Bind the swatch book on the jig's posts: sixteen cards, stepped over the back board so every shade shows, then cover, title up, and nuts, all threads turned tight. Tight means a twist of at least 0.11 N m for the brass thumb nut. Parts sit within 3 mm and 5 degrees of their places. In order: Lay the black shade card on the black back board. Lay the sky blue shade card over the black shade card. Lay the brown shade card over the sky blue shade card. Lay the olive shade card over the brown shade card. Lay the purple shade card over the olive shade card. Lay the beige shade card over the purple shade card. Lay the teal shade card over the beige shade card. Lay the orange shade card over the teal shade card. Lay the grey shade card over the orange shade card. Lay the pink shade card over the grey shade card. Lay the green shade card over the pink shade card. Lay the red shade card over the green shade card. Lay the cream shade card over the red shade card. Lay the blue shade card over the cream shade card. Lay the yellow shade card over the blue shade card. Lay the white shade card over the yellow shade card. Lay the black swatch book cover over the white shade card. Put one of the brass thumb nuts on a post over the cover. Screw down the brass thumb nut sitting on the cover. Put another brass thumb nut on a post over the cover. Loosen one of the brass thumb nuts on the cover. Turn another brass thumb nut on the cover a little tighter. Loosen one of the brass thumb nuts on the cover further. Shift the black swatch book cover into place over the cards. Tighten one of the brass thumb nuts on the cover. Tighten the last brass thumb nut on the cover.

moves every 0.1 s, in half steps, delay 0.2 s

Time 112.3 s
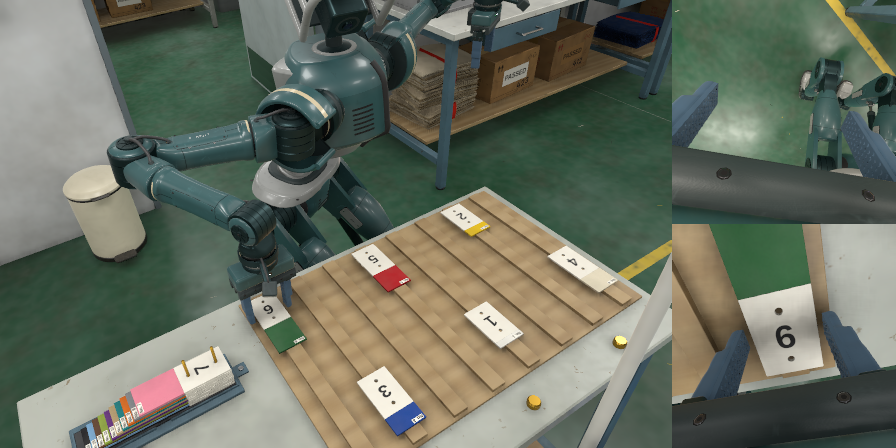C540 R461695416500600500415500447064e400634460 L591648589500600501453500412110e568627652

R500500500500500500460
R500500500500500500490
R500500500500500500490
R500500500500500500490
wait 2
R500490500
R500478500500504500500e500508500
R498466499500514500500e499504502
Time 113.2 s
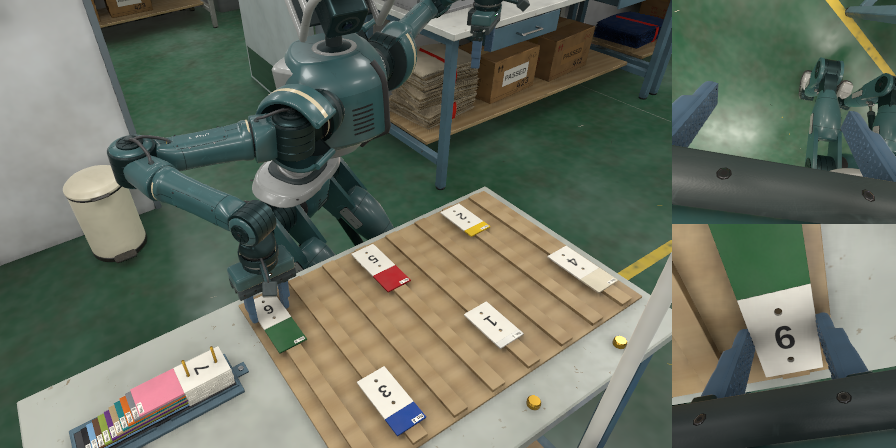C540 R461694416500600500415500447055e400634460 L591648589500600501453500412110e568627652

R498456495500526500500e501498498
R495446491500538500500
R492440483500548500500
R483438473500556500500
R477442462500558500500
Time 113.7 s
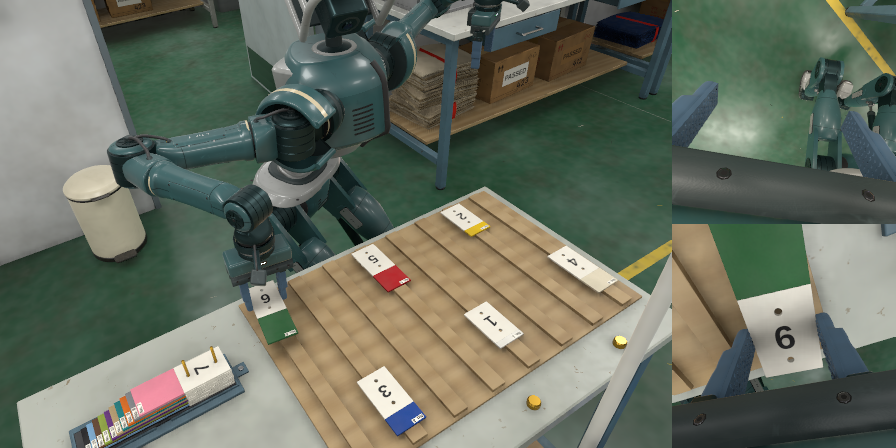C540 R461683415500600500406500467055e400634459 L591648589500600501453500412110e568627652

R471452450498560499500e506490485
R466466444498560499500
R462480437498562499500
R458490436500562500500
R459496434499560502500
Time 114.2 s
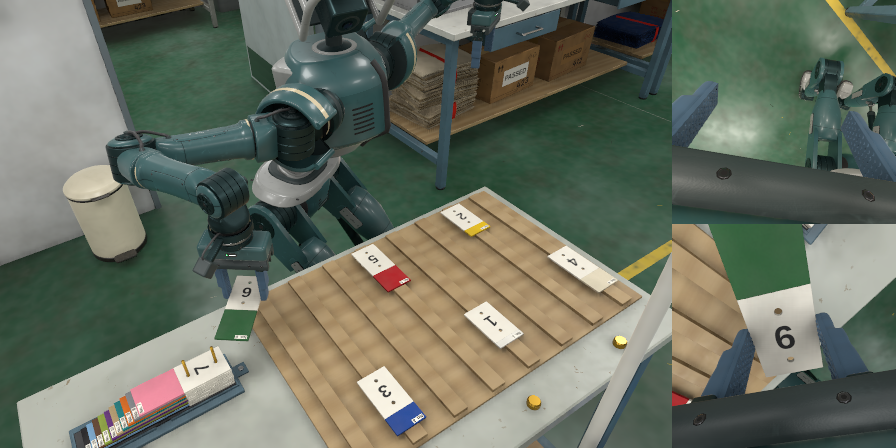C540 R453670403500600500402500521055e402630455 L591648589500600501453500412110e568627652

R459500434497558501500e513496475
R461504439497554501500e512500477
R465506445497550501500e512500477
R472508455497542501500
R477510462498534499500
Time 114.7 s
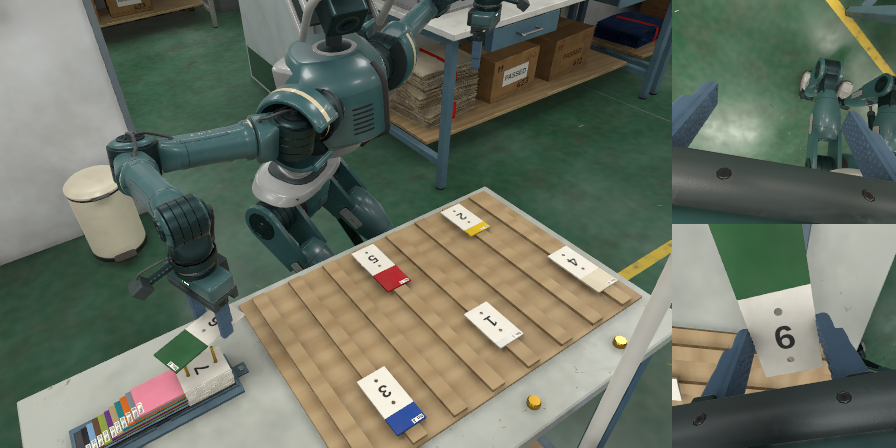C540 R444670387500600501424500565055e405628450 L591648589500600501453500412110e568627652

R482514472500524500500
R486516481499518502500
R493512490
hold
R500500500500500500500
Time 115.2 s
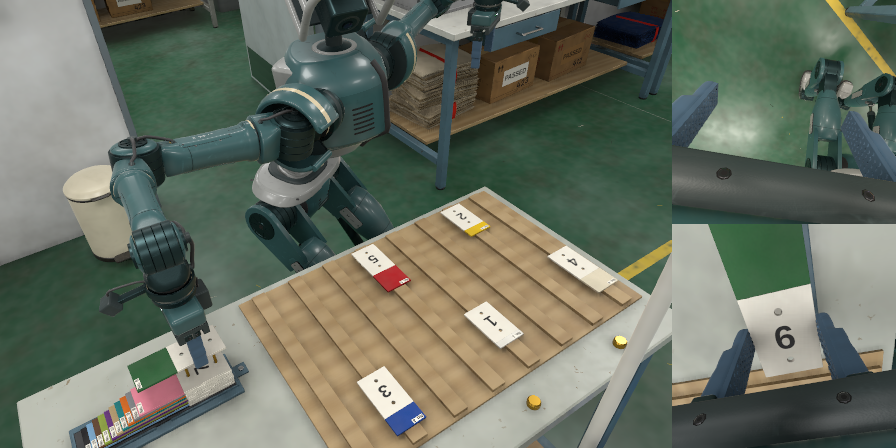C540 R438673378500600500446500584055e407628446 L591648589500600501453500412110e568627652

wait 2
R502502501
R504506502
R502510501
R500512500
R500512500
